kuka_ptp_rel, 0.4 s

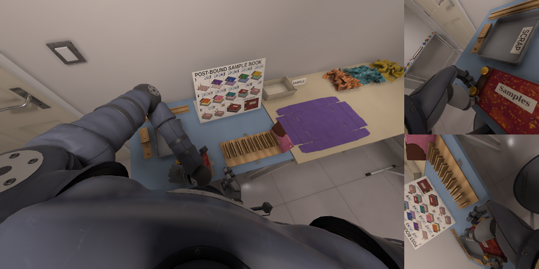R joints 6 41 -97 121 122 73 63, 263 -62 125, 82 58 3, 26 -33 -91, 16, tips 15 32 125, 24 62 125, 7 63 126, -9 40 66, -21 39 59. L joints 65 9 -132 120 65 -99 -145, 209 140 76, 0 0 -100, -4 -100 0, 27, tips 15 -26 125, 24 -68 125, 6 -68 125, -10 -43 56, -22 -42 51. Torso joints 845. Base. Head 13 63. Camera 112 14 736, 44 11 -89, 23 -97 0

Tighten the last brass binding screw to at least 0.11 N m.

R: GRIP(15.7)
L: GRIP(33.5)
L: SET_index({index_x 0.0, index_y -1.1, index_z 0.0})
L: SET_middle({middle_x 0.0, middle_y -1.0, middle_z 0.0})
L: SET_ring({ring_x 0.1, ring_y 2.1, ring_z 6.3})
L: SET_little({little_x -0.2, little_y 1.4, little_z 5.0})
